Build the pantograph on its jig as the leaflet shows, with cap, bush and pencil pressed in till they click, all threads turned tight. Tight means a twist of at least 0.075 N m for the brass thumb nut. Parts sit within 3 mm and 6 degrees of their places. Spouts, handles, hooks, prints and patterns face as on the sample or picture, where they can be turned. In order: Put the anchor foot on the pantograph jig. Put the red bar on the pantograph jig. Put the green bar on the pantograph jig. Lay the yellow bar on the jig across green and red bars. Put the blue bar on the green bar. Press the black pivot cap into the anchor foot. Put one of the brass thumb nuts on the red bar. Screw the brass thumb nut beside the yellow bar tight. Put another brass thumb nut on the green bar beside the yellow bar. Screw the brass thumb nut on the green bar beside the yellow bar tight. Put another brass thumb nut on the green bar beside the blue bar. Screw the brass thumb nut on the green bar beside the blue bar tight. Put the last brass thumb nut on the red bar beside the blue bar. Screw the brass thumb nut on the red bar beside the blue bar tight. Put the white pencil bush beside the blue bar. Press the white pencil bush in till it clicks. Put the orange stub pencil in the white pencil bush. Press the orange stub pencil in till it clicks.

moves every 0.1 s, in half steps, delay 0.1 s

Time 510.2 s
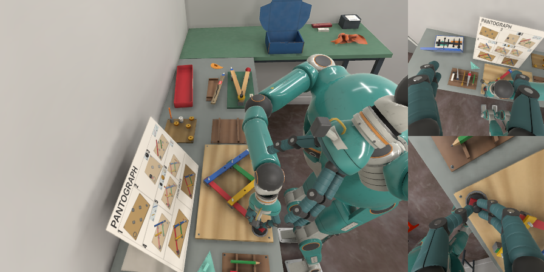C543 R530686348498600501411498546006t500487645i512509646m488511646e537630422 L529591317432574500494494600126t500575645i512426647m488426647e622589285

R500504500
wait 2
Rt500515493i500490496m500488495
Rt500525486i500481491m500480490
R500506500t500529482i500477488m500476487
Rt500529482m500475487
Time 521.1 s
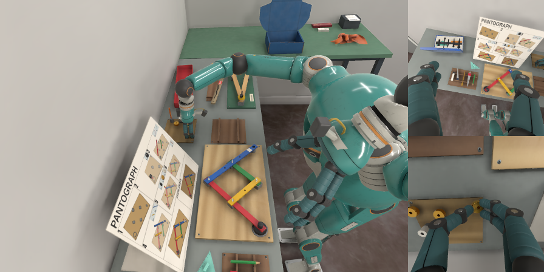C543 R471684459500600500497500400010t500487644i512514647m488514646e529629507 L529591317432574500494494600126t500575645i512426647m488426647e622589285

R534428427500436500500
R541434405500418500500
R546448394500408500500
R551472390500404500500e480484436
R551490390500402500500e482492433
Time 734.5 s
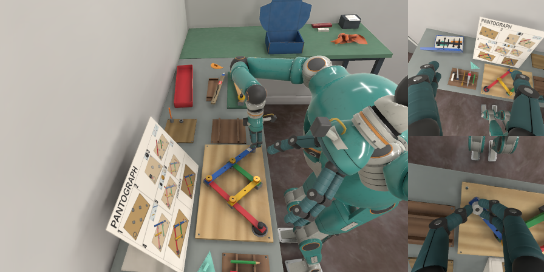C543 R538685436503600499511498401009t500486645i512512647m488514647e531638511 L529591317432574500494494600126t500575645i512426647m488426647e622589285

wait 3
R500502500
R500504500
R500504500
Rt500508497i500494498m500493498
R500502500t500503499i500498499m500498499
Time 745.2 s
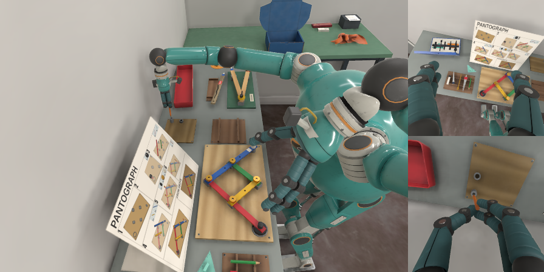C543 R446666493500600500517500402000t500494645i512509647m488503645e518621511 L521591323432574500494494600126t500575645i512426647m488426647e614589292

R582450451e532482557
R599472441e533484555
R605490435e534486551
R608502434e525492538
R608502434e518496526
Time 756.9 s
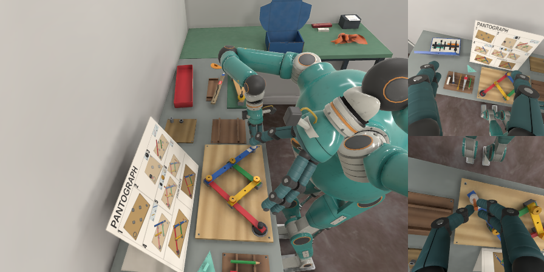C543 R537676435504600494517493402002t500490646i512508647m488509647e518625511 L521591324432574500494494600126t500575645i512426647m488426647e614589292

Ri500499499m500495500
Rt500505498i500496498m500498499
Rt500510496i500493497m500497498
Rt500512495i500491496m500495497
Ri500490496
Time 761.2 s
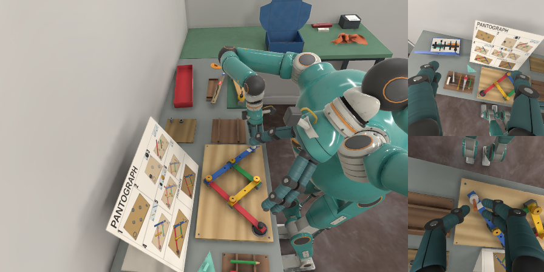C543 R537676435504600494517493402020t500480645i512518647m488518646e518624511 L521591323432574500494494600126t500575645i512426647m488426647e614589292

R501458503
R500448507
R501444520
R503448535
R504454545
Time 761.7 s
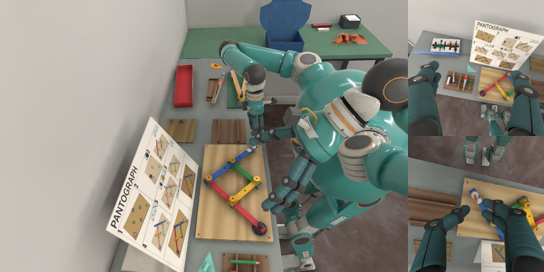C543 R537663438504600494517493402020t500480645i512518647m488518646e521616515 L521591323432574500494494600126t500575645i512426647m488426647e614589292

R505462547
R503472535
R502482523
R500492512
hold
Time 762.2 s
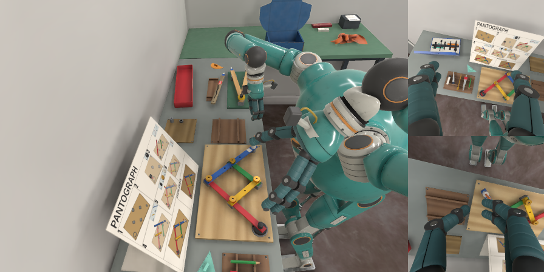C543 R538655447504600493517493402020t500480645i512518647m488518646e527612524 L521591324432574500494494600126t500575645i512426647m488426647e614589292

R500500500502500501500
hold
hold
hold
hold
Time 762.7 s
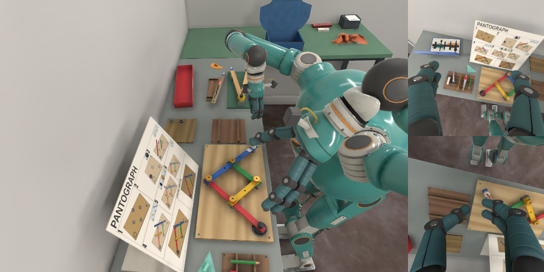C543 R538655447503600494517494402020t500480645i512518647m488518646e526612523 L521591323432574500494494600126t500575645i512426647m488426647e614589292

hold
hold
hold
hold
hold
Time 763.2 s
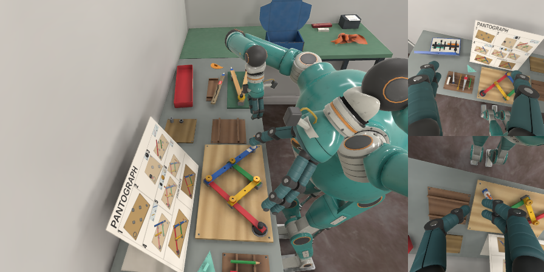C543 R538655447503600494517494402020t500480645i512518647m488518646e526612523 L521591323432574500494494600126t500575645i512426647m488426647e614589292

hold
hold
hold
hold
hold
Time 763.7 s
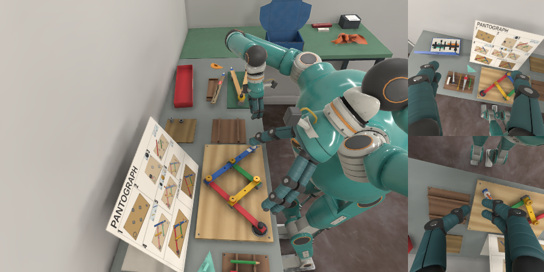C543 R538655447503600494517494402020t500480645i512518647m488518646e526612523 L521591323432574500494494600126t500575645i512426647m488426647e614589292

done
